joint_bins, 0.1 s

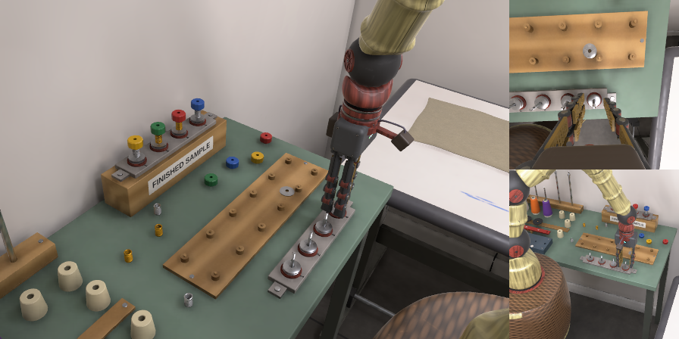R joints 44 12 40 102 0 26 -46, 368 -330 48, 0 0 -100, 3 -100 0, 40. Torso joints 253. Camera 147 349 623, 42 -68 -60, -82 -57 7

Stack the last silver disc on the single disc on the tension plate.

126 127 125 126 128 133 127 77 128
